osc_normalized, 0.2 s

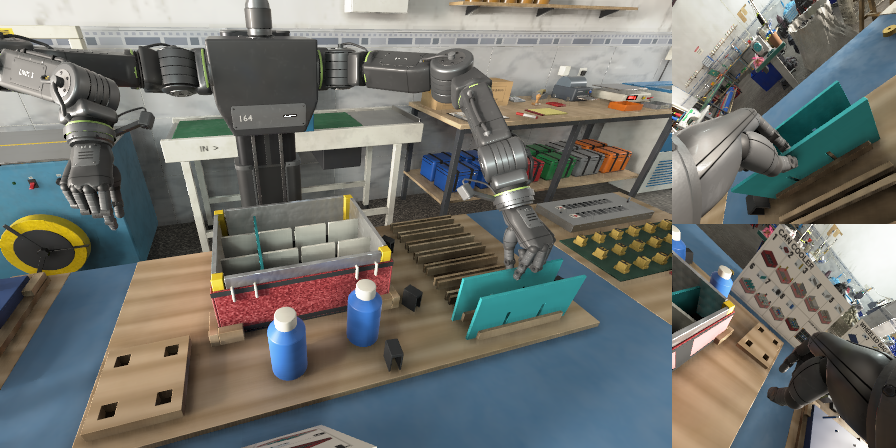R 493 -297 206, -1 0 -100, 100 -1 -1, 14, tips 13 21 105, 13 57 105, 5 36 62, -8 34 56, -18 33 50. L 689 355 106, 7 0 -100, -99 -9 -7, 0, tips 13 -30 105, 14 -45 106, 6 -36 62, -8 -33 55, -18 -33 50. Base. Camera 1034 -86 482, -82 25 -52, 28 96 1

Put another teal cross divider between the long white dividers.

[0.000, 0.000, 0.000, 0.000, 0.000, 0.000, 0.66, 0.000, 0.000, 0.000, 0.000, 0.000, 0.000, 0.000, 0.000, 0.000, 0.000, 0.000, 0.000, 0.000, 0.000, 0.000, 0.001, 0.000, 0.114, 0.000, 0.000, 0.000, 0.99, 0.011, -0.021, -0.016, 0.004, 0.031, -0.015, 0.000, 0.000, 0.000, 0.000, -0.001, -0.006, 0.000, 0.000, 0.000, 0.000, 0.000, 0.000]
